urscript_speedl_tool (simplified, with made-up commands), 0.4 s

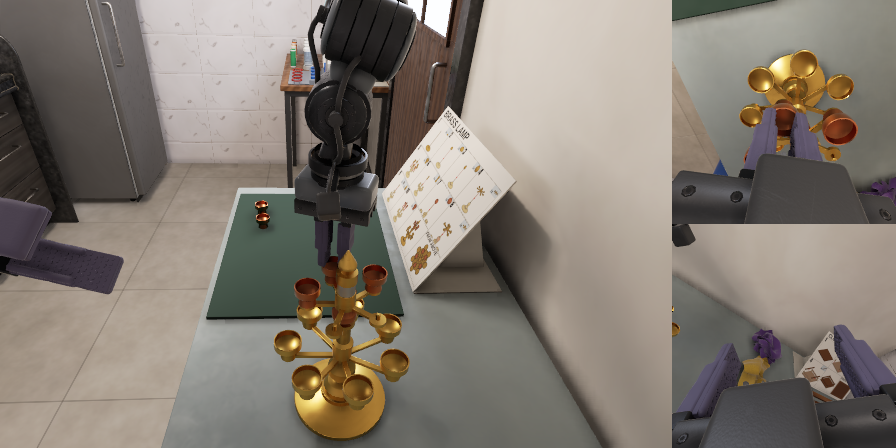R -167 168 212, 98 17 -10, 7 -79 -61, 94. L 9 351 456, 0 100 0, 96 0 -29, 17. Base. Camera 597, 2 55 84, 100 -3 0

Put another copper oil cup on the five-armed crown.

right: speedl(in_tool([0.000, 0.000, 0.000, 0.00, 0.00, 0.00]), a=5)
right: rq_move(0)
left: speedl(in_tool([0.082, -0.085, -0.037, 0.01, 0.00, 0.01]), a=5)
left: rq_move(113)
set_base([0.000, 0.000, 0.000])
